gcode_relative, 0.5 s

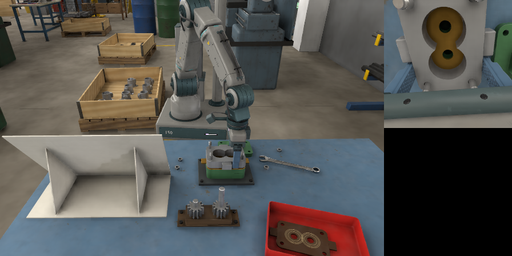R 466 222 75, 0 -2 -100, -99 -10 0, 92. Base. Camera 1234 164 635, -86 -10 -51, -11 99 -1

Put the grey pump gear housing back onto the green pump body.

G91 G1 X-0.3 Y-0.1 Z-3.1 A0.5 B0.0 C0.3 S107.9
